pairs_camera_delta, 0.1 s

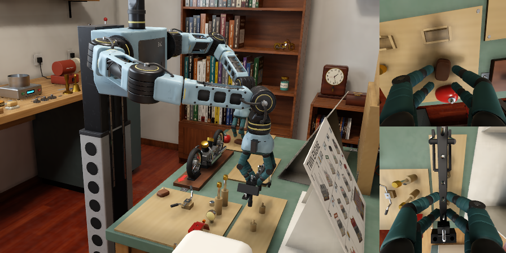R 182 142 1045, -2 96 29, 91 13 -39, 7, tips 19 -11 129, 19 12 131, -19 13 130, -19 -11 130. L 230 30 1672, -2 95 30, -53 24 -81, 32, tips 19 24 131, 19 -24 131, -19 -25 131, -19 25 131. Base. Camera 1370, 2 -96 -29

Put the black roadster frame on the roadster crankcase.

R: position x=-20 y=-48 z=+48 rotation rx=+0.3 ry=+0.0 rz=+0.2 grip=-7 thumb thumb_x=+0 thumb_y=+22 thumb_z=-12 index index_x=+0 index_y=-36 index_z=-25 middle middle_x=+0 middle_y=-34 middle_z=-23 ring ring_x=+0 ring_y=+35 ring_z=-24 | L: position x=+0 y=+0 z=+0 rotation rx=+0.0 ry=+0.0 rz=-0.1 grip=+1 thumb thumb_x=+0 thumb_y=+0 thumb_z=+0 index index_x=+0 index_y=+0 index_z=+0 middle middle_x=+0 middle_y=+0 middle_z=-1 ring ring_x=+0 ring_y=+0 ring_z=+0 | base forward=+0 left=+0 turn_left=+0.0
